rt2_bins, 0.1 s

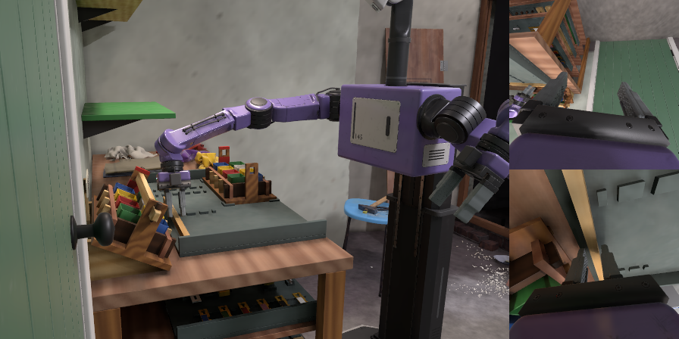R 685 -214 49, 5 34 -94, -99 15 0, 28. L 340 446 210, 52 -24 -82, 42 91 0, 94. Base. Camera 1070 982 470, -46 -86 -23, -88 48 1

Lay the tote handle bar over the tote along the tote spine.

0 128 128 125 128 128 128 180 128 128 128 128 128 128 0 128 128 128
